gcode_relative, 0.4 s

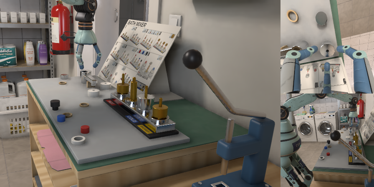R 569 350 72, 1 0 -100, 66 75 0, 59, tips 0 -37 147, 32 19 146, -33 18 147. Base. Camera 239 -889 325, 42 86 -28, 91 -42 5

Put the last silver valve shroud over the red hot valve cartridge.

G91 G1 X0.6 Y0.0 Z-24.4 A0.0 B0.0 C0.0 S48.7
M100 (thumb) 0.0 4.7 0.0
M100 (index) -3.3 -1.5 0.1
M100 (middle) 4.9 -1.8 0.0
